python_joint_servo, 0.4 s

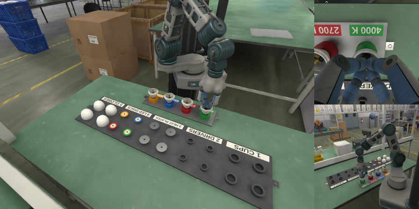R joints 78 -107 13 118 0 49 16, 386 -2 85, 0 0 -100, 97 23 0, 1, tips 0 -10 158, 10 0 158, 0 9 159, -10 0 158. Torso joints 538. Base. Camera 926 -265 575, -75 3 -66, 7 100 -3
arm.servo_j([1.367, -1.869, 0.229, 2.063, 0.001, 0.850, 0.273])
arm.gripper.move(0.001)
arm.move_thumb(0.000, -0.010, 0.158)
arm.move_index(0.010, 0.000, 0.158)
arm.move_middle(0.000, 0.009, 0.159)
arm.move_ring(-0.010, 0.000, 0.158)
torso.move(0.538)
base.move(0.000, 0.000, 0.000)

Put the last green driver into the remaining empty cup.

arm.servo_j([1.366, -1.868, 0.247, 2.073, 0.001, 0.821, 0.273])
arm.gripper.move(0.000)
arm.move_thumb(0.000, -0.002, 0.154)
arm.move_index(-0.003, 0.000, 0.151)
arm.move_middle(0.002, -0.005, 0.152)
arm.move_ring(0.001, 0.000, 0.152)
